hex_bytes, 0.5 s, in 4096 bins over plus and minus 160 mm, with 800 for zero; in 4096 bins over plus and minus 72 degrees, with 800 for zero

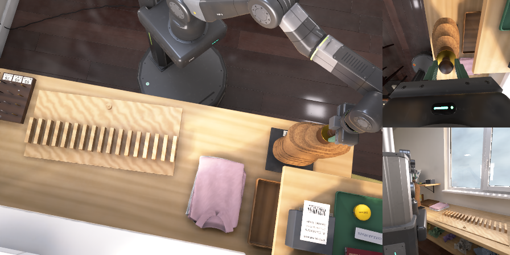R 439 1022 212, 0 100 0, -15 0 -99, 41. Base. Camera 1478, 1 98 21, 100 -1 0

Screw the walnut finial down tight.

8008098008077FC19DA00800800800
